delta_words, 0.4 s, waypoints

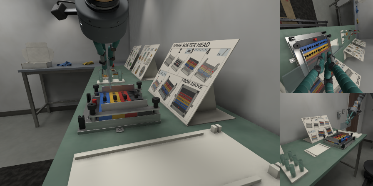R -105 44 465, -18 65 74, -62 -66 43, 9. Base. Camera 248, -1 30 96, 100 2 0

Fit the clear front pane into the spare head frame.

R left 87 down 11 away 43 tipaway 0 close 9 B500500500
